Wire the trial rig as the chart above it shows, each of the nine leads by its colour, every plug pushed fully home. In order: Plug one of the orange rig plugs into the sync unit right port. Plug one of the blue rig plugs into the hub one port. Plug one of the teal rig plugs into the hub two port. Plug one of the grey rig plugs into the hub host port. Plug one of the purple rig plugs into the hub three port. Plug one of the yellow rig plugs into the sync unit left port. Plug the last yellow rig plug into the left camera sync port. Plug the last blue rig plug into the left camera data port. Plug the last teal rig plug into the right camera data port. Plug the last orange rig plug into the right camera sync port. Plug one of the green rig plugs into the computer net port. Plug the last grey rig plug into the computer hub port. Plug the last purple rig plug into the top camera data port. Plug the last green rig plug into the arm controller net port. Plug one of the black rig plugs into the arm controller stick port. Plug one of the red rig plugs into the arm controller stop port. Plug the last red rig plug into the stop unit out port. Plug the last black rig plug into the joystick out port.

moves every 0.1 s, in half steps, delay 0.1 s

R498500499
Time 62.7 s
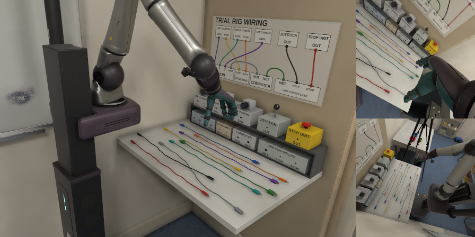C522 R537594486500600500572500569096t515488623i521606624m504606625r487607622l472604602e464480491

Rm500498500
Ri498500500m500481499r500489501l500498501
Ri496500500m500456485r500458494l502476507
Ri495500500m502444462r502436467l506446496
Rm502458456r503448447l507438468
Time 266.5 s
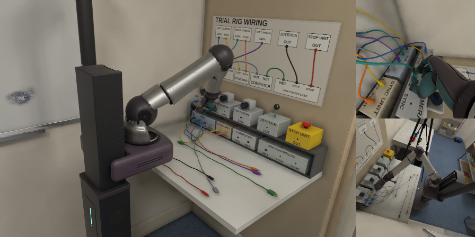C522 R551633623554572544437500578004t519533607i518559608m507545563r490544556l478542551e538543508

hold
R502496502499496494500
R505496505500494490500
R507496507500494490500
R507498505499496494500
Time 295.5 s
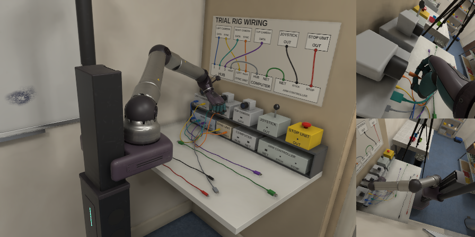C522 R559635609512599508560499420000t517537606i518557608m506545562r490544556l478543551e479551562

R505496505
R506498503
R507500504
R508500502
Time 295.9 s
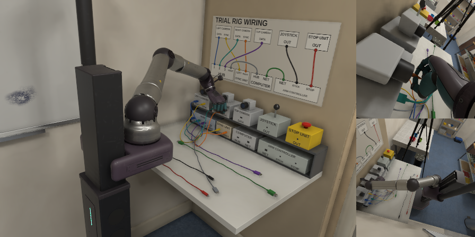C522 R560634610510599506558500418000t517537606i518557608m506545562r490544556l478543551e483554563

hold
Rt502513493i502487492m500500501l501499500
Rt503515491i503485490
R504498501t503517489i502483488
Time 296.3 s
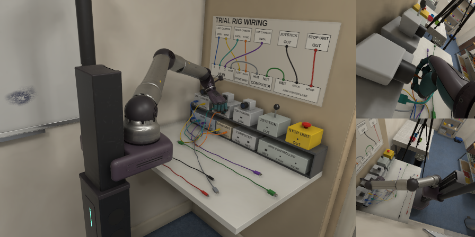C522 R560634610509599506557499418000t517537606i522557609m506545562r490544556l478542551e484555563

Rt504519487i500481486
Rt506521485i503479484
Rt506522484i504478483
Rt506522485
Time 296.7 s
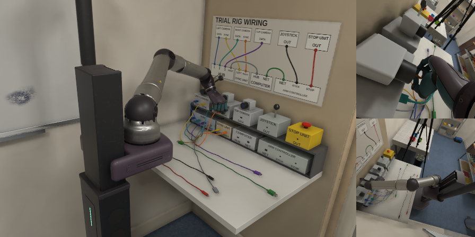C522 R561634610509599506558500418000t516537605i519557608m506545563r490544556l478542551e484555563

Ri505479484
hold
hold
R505498497511500508500
R505498497523500517500
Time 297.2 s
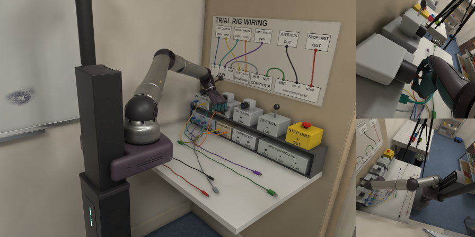C522 R561634610509599506558500418000t516537606i518557608m506545563r490544556l478542551e484555563

R507496495532500525500
R507496495535500527500
R507498497535500529500
R507498497535500527500
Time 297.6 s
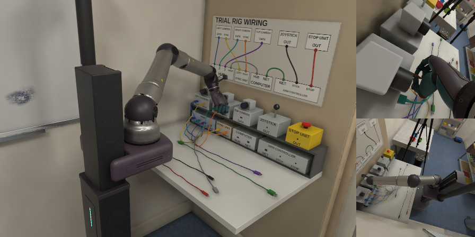C522 R561635610497598522556520420000t516537606i518557608m506545563r490544556l478542551e488549559

R504498499527500520500
R504496499516500511500
hold
hold
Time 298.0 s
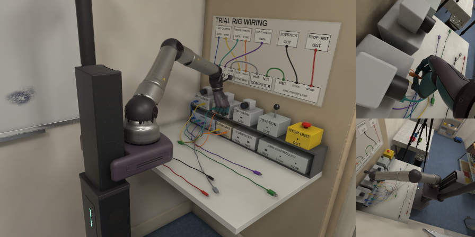C522 R560634611487593534553536423000t516537606i518557608m506545563r490544556l478542551e492543554

hold
hold
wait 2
R500496500490500490500
R496496499479500482500
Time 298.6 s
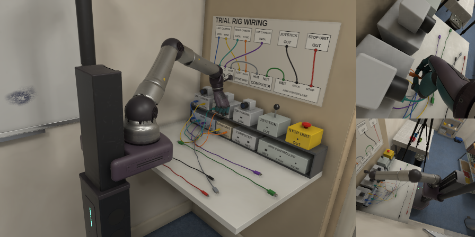C522 R560634611487593534553536423000t516537606i518557608m506545563r490544556l478542551e493543554

R492496498470500474500
R492496498467500471500
R493496496465500471500
R494498499467500471500t505520487i505481486
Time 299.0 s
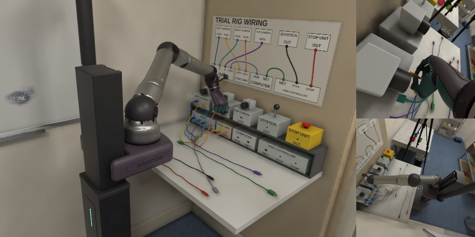C522 R560634610499598520556517419000t517537606i518557608m506545563r490544556l478542551e488547558

R496498499476500479500t505516490i504484489m500500499
Rt504513493i503487492r499500499l500501500
Rt502511494i502489493
Rt502510495i502490494
